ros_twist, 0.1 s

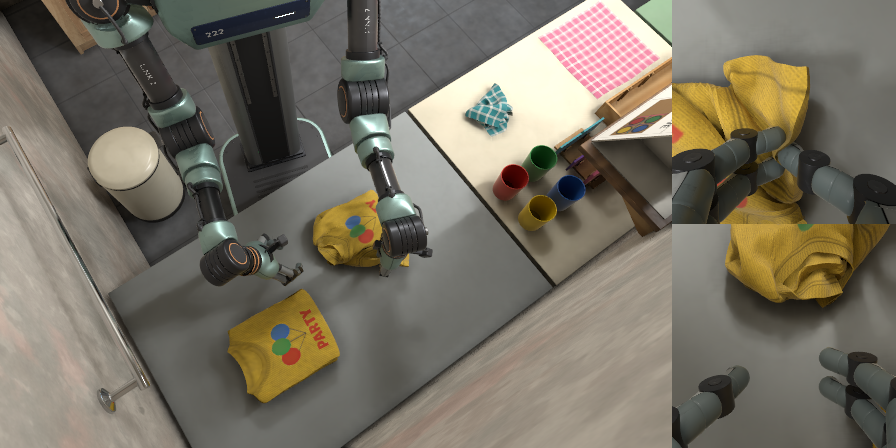R 492 -73 74, -14 48 -87, 96 28 0, 49, tips 0 -34 146, 12 33 147, -12 33 147. L 561 146 63, -11 -3 -99, 87 -48 -8, 0, tips 0 5 142, 12 -7 144, -12 -6 144. Base. Camera 819 -70 1197, -31 11 -94, 32 95 1

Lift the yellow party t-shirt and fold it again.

right_twist: {linear: {x: 0.000, y: -0.013, z: 0.013}, angular: {x: 0.04, y: 0.00, z: -0.06}}
right_gripper: {position: 0.050}
right_thumb: {thumb_x: 0.000, thumb_y: 0.000, thumb_z: 0.000}
right_index: {index_x: 0.000, index_y: 0.000, index_z: 0.000}
right_middle: {middle_x: 0.000, middle_y: 0.000, middle_z: 0.000}
left_twist: {linear: {x: 0.021, y: 0.013, z: 0.032}, angular: {x: -0.29, y: -0.22, z: -0.51}}
left_gripper: {position: 0.000}
left_thumb: {thumb_x: 0.000, thumb_y: 0.000, thumb_z: 0.000}
left_index: {index_x: 0.000, index_y: 0.000, index_z: 0.000}
left_middle: {middle_x: 0.000, middle_y: 0.000, middle_z: 0.000}
cmd_vel: {linear: {x: 0.000, y: 0.000}, angular: {z: 0.00}}
